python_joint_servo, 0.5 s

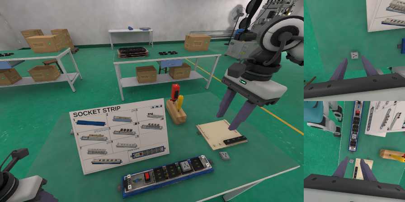R joints 123 75 -101 120 -72 103 -44, 350 -337 1101, 0 0 -100, 100 0 0, 48. L joints 90 77 -110 131 76 -75 -123, 316 315 883, 0 0 -100, 4 -100 0, 56. Torso joints 409. Base. Camera 154 -21 1391, 77 -19 -61, -24 -97 0
right.servo_j([2.149, 1.308, -1.770, 2.098, -1.257, 1.800, -0.759])
right.gripper.move(0.048)
left.servo_j([1.563, 1.350, -1.920, 2.278, 1.334, -1.306, -2.146])
left.gripper.move(0.056)
torso.move(0.409)
base.move(0.000, 0.000, 0.000)

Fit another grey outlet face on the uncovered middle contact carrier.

right.servo_j([2.156, 1.307, -1.760, 2.083, -1.249, 1.818, -0.769])
left.servo_j([1.443, 1.298, -1.975, 2.219, 1.201, -1.181, -2.188])
